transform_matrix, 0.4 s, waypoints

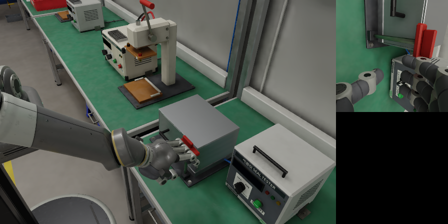R 471 -353 174, 72 0 -70, 70 0 72, 30, tips 0 -27 175, 30 26 178, 0 26 178, -30 26 178. Camera 152 -762 810, 42 65 -63, 84 -54 1
matrix: 0.001 0.697 0.717 0.471 1.000 -0.001 -0.001 -0.353 0.000 0.717 -0.697 0.174; gripper: 0.030; thumb: 0.000 -0.027 0.175; index: 0.030 0.026 0.178; middle: 0.000 0.026 0.178; ring: -0.030 0.026 0.178

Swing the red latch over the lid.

matrix: 0.004 0.698 0.717 0.476 1.000 -0.002 -0.004 -0.370 -0.002 0.717 -0.698 0.177; middle: 0.000 0.027 0.178
